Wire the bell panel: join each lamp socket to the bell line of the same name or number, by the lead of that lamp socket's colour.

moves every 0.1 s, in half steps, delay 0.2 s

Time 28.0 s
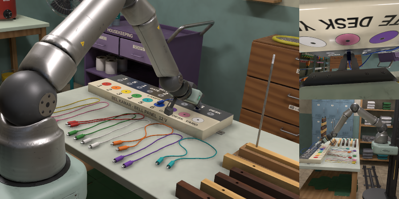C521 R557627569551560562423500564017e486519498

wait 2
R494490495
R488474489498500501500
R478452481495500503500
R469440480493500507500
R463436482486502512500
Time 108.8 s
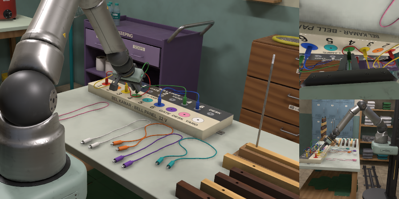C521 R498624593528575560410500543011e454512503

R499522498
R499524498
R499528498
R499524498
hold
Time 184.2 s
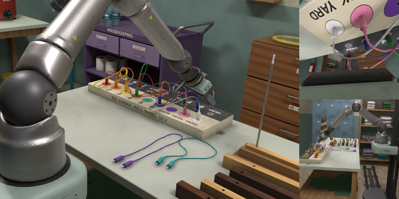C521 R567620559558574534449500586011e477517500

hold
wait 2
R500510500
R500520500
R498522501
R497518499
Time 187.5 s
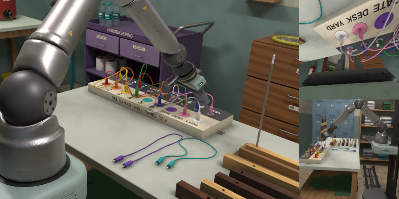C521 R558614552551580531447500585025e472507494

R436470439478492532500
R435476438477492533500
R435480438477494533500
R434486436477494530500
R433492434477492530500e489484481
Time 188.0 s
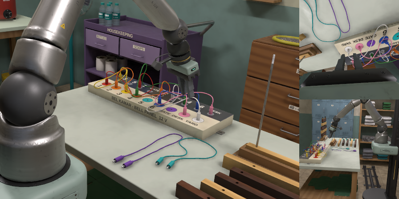C521 R540604536524596517442500581025e468494481

R433496434476492531500
R432502433474492530500
R434504432474492530500
R435510433474492530500
R436516435473494528500
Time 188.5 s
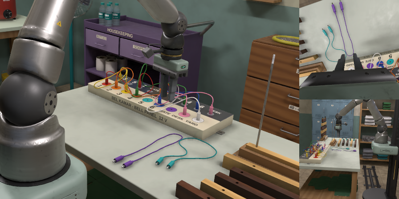C521 R522602518496600497436500577025e466490476

R436524435473494528500
R438528438475492527500
R442536440475492527500
R444544444473492528500
R450556449472494526500
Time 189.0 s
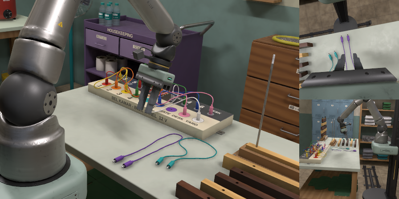C521 R504607500471592472431500572025e467491477

R458564456473494524500e523560565
R467568467476494521500e524570566
R478566479481494518500
R489550488488496511500
R497530495495498506500
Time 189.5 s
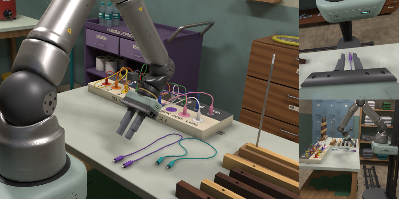C521 R491622487454573449426500567025e473505492

R499514498
hold
hold
hold
R501510502
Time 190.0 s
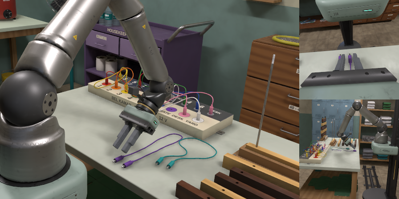C521 R490630485451567444425500566025e477513498

R501522502
R499530503
R498532501
R498524501
R500512500
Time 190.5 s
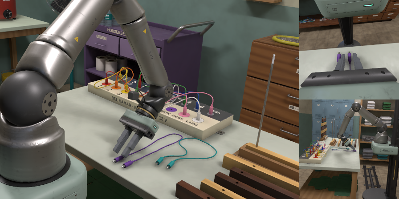C521 R490635486451567444425500566025e478516499

R500504500
hold
R500500500500500500475
hold
hold
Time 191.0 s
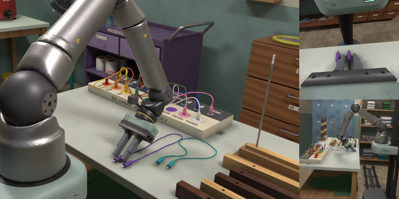C521 R490638486451567444425500566025e479519501

hold
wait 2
R501486502502500496500
R503468505505500494500
R506448513510500490500
R510432522517498486500
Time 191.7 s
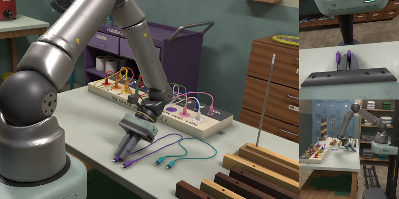C521 R490637486451568445425500566011e478517500

R516426530524498481500
R523428540526498477500
R527436550526498477500
R528442558527496479500
R533450562529498478500e470464460
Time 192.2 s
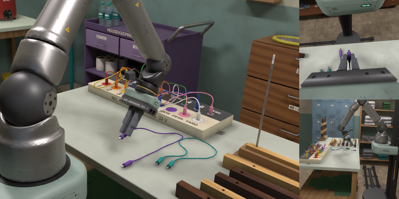C521 R494619493464583458424500565011e469498486

R535454565527498476500
R536462570527498476500
R539468570529498478500
R540472572529498478500
R539476575527496476500
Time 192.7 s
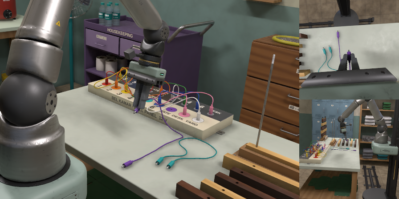C521 R503605510484597481423500563011e462489475

R541484576527496476500
R541488576529498478500
R541494577530498477500
R541500577530498477500
R542510575529498478500
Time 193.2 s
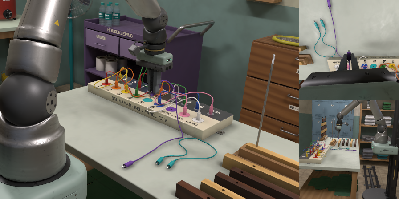C521 R514600531506600507421500562011e461488474

R542518575529496478500
R540528572530496480500
R535538565530498480500
R531552556529498478500
R525562546527498479500
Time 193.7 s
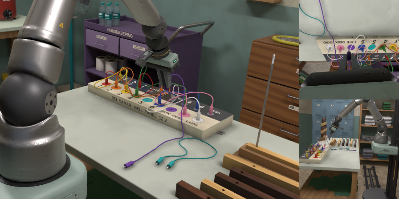C521 R525603552525591534420500559011e465492479

R517562532523498484500
R510558518516498489500
R503540508508498494500
R501524502504500499500
R500510500
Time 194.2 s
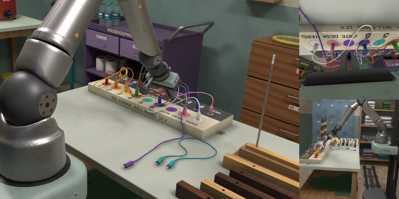C521 R531618563538576553419501558011e480502485

R499506498
hold
hold
hold
R500510500
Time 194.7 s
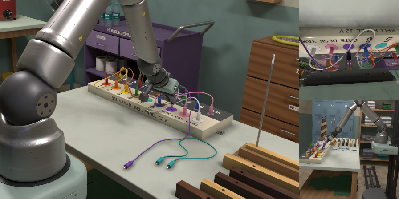C521 R531621564539574554419500558011e483504485

R499520498
R499522498
R499518498e516512501
R499520498
R499522498498498501500
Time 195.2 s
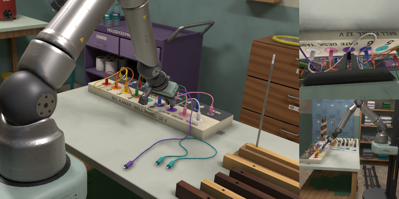C521 R531624564539574554419500558011e485506486

R499526498
R499524498
R499526498
hold
R499514498
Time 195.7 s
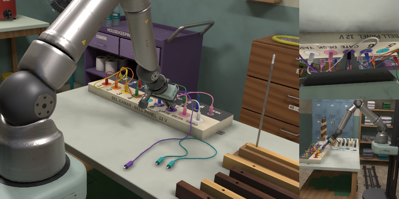C521 R531626564540573556418500558011e488507486

R500500500
R500498500
hold
hold
hold
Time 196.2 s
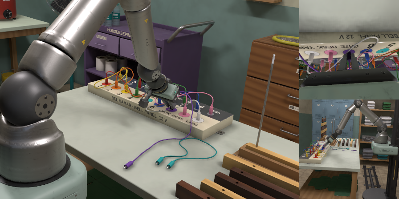C521 R531626564538575555418500558011e487507486

R500500500
R500502500500500500513
hold
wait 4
R497488492
R490472482
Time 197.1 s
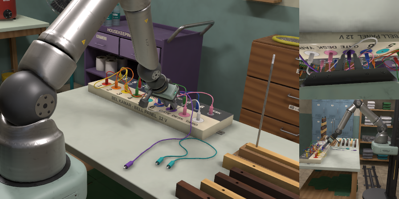C521 R531626564538575554418500558024e487507486

R483454468495500503500
R478442457490500507500
R474440448482500512500
R471448440474500518500
R470456438470498520500
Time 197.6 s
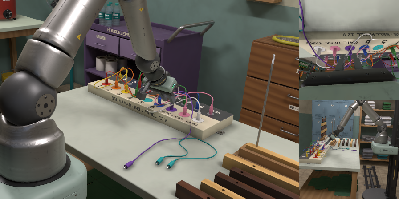C521 R528617557536577552418500558024e481498480

R471462433470498520500
R473470429469500522500
R472474427469500522500
R472480427469498522500
R471486423469498522500
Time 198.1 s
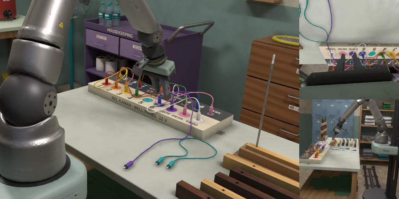C521 R520605539520593530418500557024e464488473

R473492422468498520500
R471498423466498521500
R471504423466498521500
R473508422468498520500
R473512422468498520500
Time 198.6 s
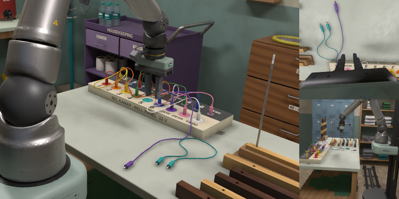C521 R512601518501600502417500555024e461485468

R474518423468498520500
R474526428468498520500
R476532429469500522500
R478540433468500520500
R480546439469498519500
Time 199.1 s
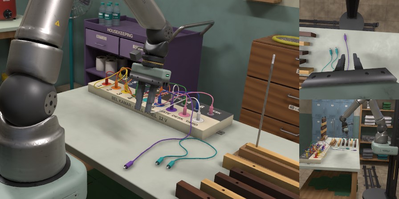C521 R504605497482594472415500553024e464487472

R481556448469498519500e527554567
R485564454469498519500e531568576
R490566468473498517500
R492562478477498513500
R495546489484498509500
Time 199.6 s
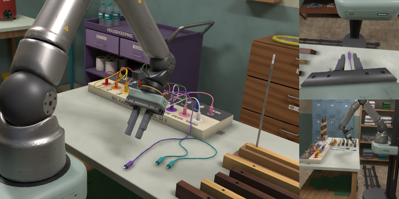C521 R499619481466577446415500552024e472501488

R498528497493500505500
R502514499
R502506499500500500500
hold
hold
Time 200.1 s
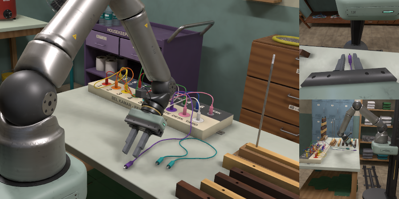C521 R498630478461567437414500552024e477513498

R498510501
R498522501
R500528500
R500530500
R501522502
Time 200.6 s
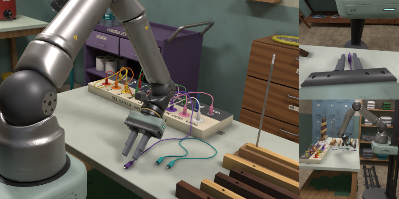C521 R498633478461567436414500552024e478515499

R501512502
hold
hold
R500500500500502500476
hold
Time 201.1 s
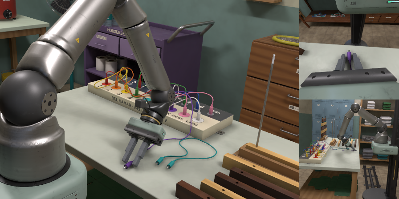C521 R498638478461567436414500552024e480519501

R500500500500500500500
hold
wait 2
R499486503502500499500
R501466509505500497500
R501442523512498492500
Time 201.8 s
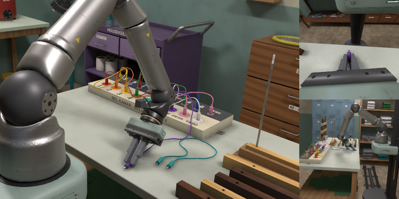C521 R498638478461567437415500552011e480519501

R503428539519496489500
R505424557524496486500
R508428572526498485500
R509436586527498483500
R509446594527496483500
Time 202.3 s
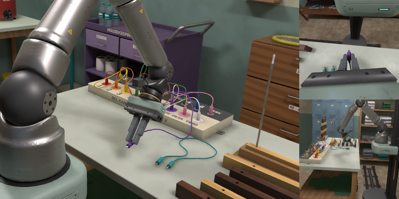C521 R499622487469578446414500550011e472503490

R510454595527496483500e468476478
R510460600529496485500
R510466602530496484500
R513472603530496484500
R511476604530496484500
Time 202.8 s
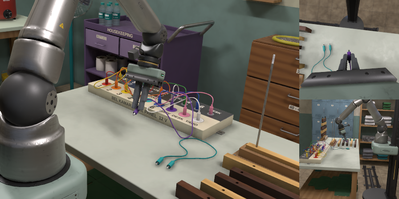C521 R501607513484593468412501548011e463493482

R510478607530498484500
R510482607530498484500
R510488607530496484500
R510492607530496484500
R510496607530496484500
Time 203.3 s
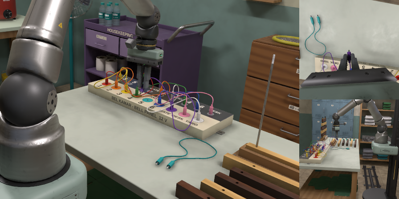C521 R504600542499600495411501545011e460493482

R512500609530496484500
R512506609531496486500
R510512607531496486500
R512518606531498486500
R511526604531498486500
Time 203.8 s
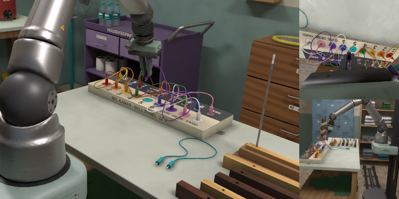C521 R507600572513596524409502542011e459499490

R510536600530496484500
R510550588529496485500
R509560576528496488500
R506564554523498491500
R505560533517498493500
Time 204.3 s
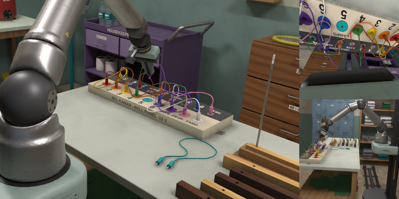C521 R510608599524583550409502541011e461511501

R503544515
R501524504503500498500
R500510500
hold
R502502499
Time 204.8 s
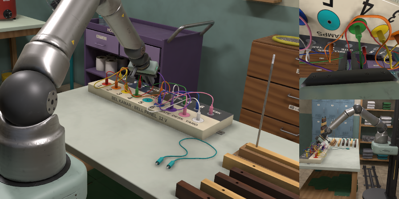C521 R511620608528574561408502540011e465521507

hold
hold
hold
R492504503500498500500
R487510506500496500500
R495512503
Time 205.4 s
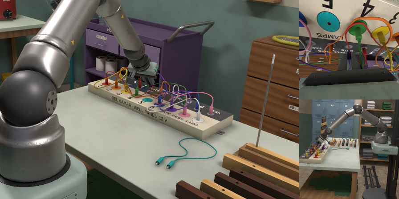C521 R511621608528574561408502540011e465522507

R506512498500498500500
R514508493
R520502491
R524500489
R524500489
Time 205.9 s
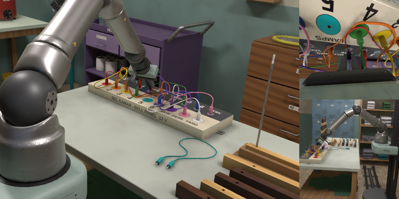C521 R512624608527574561407502538011e467523508

R519500492
R509496496
R495490503
R481486508
R475488510
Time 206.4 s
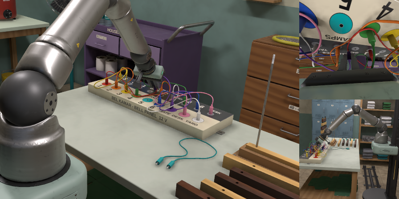C521 R516623606527574561407502538011e472522506

R476492511
R486496507
hold
R500500500
hold
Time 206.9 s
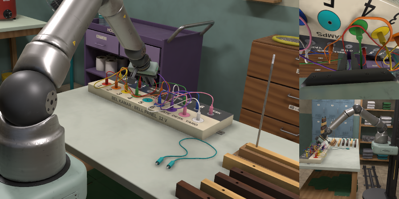C521 R511621608527574561407502538011e467521507

hold
hold
R500510500501500502500
R500518500502500503500
R499520498
R498520497
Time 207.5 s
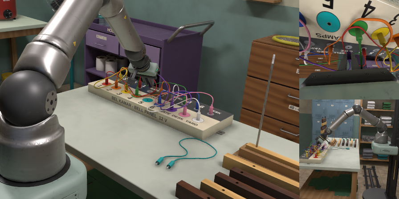C521 R511622608526574562407501538011e467522507

R499520498
R499524498
R498530497
R498530497
R498532497
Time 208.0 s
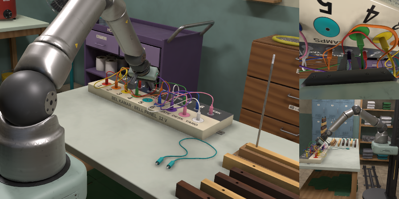C521 R511625608526573563408500538011e469524508

hold
R499512498
R499498498
R499494498495500503500
hold
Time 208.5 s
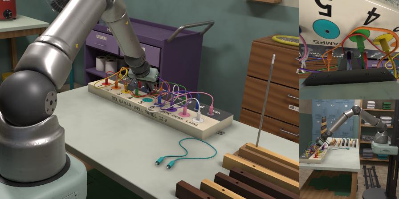C521 R511626608526573563407500538011e470524508

hold
R500498500
R500502500500500500513
hold
R500502500
hold
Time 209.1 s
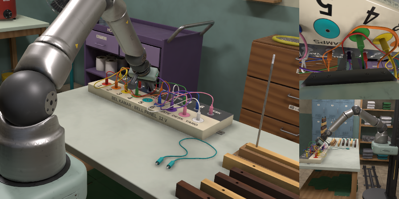C521 R511626608525574562407500538024e470524508

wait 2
R499488491
R495472479
R493452458494500502500
R494440441487502506500
R497438425480502509500
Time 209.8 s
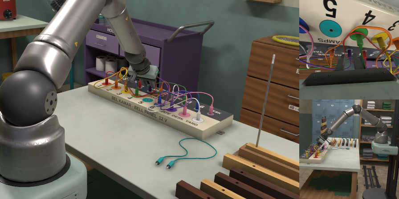C521 R510622605525575561407500538024e469521506

R500446412472502512500e474438455
R502454404466502514500e476448458
R502462401464502515500
R507470398464504515500
R508476395464504515500
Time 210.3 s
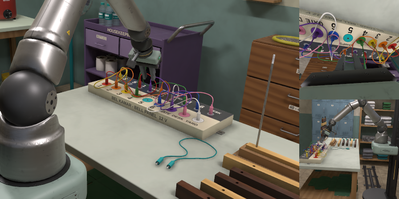C521 R510607582518589542408500539024e464504494

R509482394464502515500
R511488393465502517500
R509494394465502517500
R511496393464502515500
R511502393463504516500
